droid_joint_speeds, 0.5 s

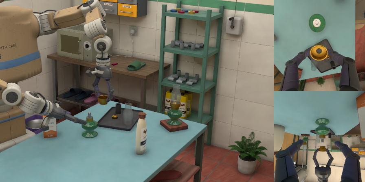R joints 86 14 -116 69 -4 25 -10, 492 58 845, 7 86 -50, -99 10 3, 90, tips 0 -54 146, 0 53 147. L joints 114 15 -120 72 -73 26 142, 484 225 888, 0 1 -100, -100 6 0, 40, tips 0 28 145, 0 -29 146. Torso joints 425. Base. Camera 1715 -988 1542, -61 71 -34, 75 66 3

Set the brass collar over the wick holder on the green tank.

[-0.04, -0.03, 0.00, -0.11, 0.04, 0.11, -0.05, 0.28, 0.000, 0.000, 0.000, 0.000, 0.000, 0.000, -0.04, -0.12, 0.08, -0.08, -0.04, -0.02, 0.42, 0.80, 0.000, 0.000, 0.000, 0.000, 0.000, 0.000, 0.001, 0.000, 0.000, 0.000]
